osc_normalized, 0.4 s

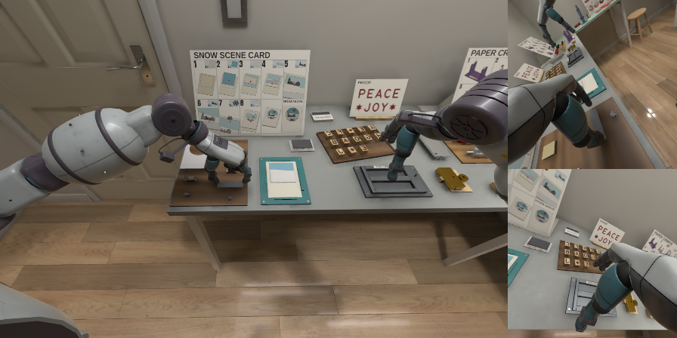R 679 -216 157, 0 0 -100, 100 0 0, 119, tips 21 -14 152, 30 130 154, 6 130 155. L 552 198 51, 0 0 -100, -30 95 0, 45, tips 21 -13 153, 22 -103 154, 9 -54 92. Base. Head 17 51. Camera 212 22 557, 61 18 -77, 29 -96 0

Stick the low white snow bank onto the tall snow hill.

[0.000, 0.000, 0.000, 0.000, 0.000, 0.000, -1.00, 0.000, 0.000, 0.000, 0.000, 0.000, 0.000, 0.000, 0.000, 0.000, -0.004, 0.008, -0.001, 0.000, 0.000, 0.000, 0.24, 0.000, 0.000, 0.000, 0.000, 0.000, 0.000, 0.000, 0.000, 0.000, 0.000, 0.000, 0.000, 0.000, 0.000]
